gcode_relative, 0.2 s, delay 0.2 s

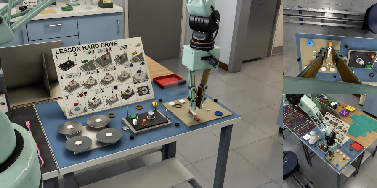R 897 29 73, 0 0 -100, -89 46 0, 18. Base. Camera -110 -517 665, 69 57 -44, 64 -77 0

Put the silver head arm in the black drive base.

G91 G1 X-0.4 Y0.7 Z-15.0 A0.1 B0.1 C-0.4 S25.8
